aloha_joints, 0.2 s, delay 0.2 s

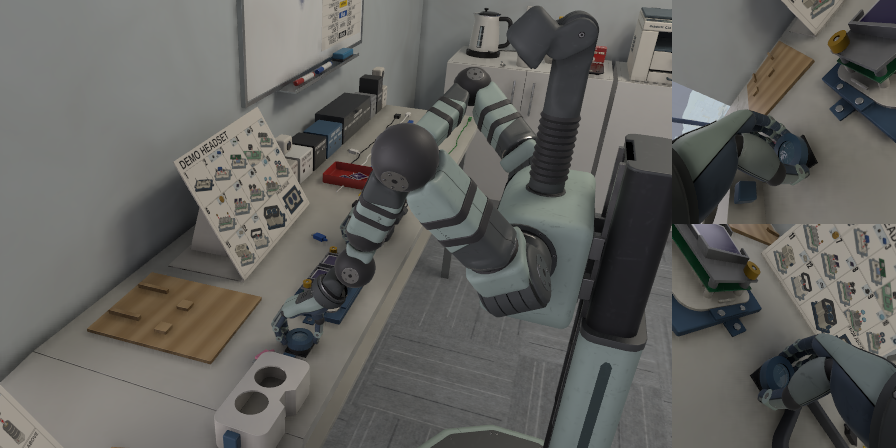R joints 131 41 47 132 48 22 -19, 448 -159 25, -1 1 -100, 98 20 -1, 49, tips 13 9 105, 18 71 106, 3 72 105, -10 64 102. L joints 150 24 16 139 34 25 6, 430 236 26, 1 1 -100, -98 -17 -1, 44, tips 13 -10 105, 18 -66 105, 3 -68 105, -11 -64 102. Torso joints 560. Base. Camera 46 1076 752, 31 -83 -47, -93 -37 3
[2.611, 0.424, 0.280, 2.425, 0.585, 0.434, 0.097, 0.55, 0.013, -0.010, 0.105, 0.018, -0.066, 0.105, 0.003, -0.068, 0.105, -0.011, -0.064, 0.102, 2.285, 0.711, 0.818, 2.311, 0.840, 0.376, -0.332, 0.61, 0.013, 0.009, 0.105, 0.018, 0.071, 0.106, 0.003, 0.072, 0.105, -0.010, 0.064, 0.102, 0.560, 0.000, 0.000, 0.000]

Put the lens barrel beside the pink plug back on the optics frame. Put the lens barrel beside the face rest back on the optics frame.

[2.690, 0.431, 0.282, 2.433, 0.595, 0.363, 0.090, 0.36, 0.014, -0.027, 0.103, 0.017, -0.056, 0.104, 0.003, -0.062, 0.104, -0.011, -0.061, 0.102, 2.345, 0.718, 0.833, 2.316, 0.867, 0.313, -0.316, 0.58, 0.013, 0.010, 0.105, 0.018, 0.065, 0.106, 0.004, 0.072, 0.105, -0.011, 0.064, 0.102, 0.560, 0.000, 0.000, 0.000]
